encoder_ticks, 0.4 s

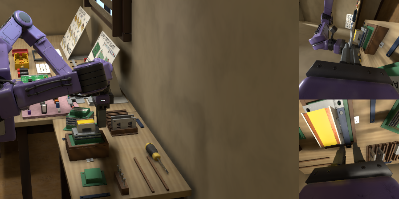R joints 104 10 73 93 -50 -90 106, 446 44 870, 0 0 -100, 1 100 0, 26. L joints 136 62 5 116 52 -77 -31, 384 174 928, -1 -100 0, 0 0 -100, 5. Torso joints 677. Base. Camera 120 -1618 1591, 28 90 -35, 96 -29 2
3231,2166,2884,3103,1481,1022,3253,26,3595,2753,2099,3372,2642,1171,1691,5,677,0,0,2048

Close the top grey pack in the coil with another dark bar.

3225,2171,2882,3089,1478,1022,3235,66,3594,2753,2100,3372,2643,1170,1692,0,677,0,0,2048
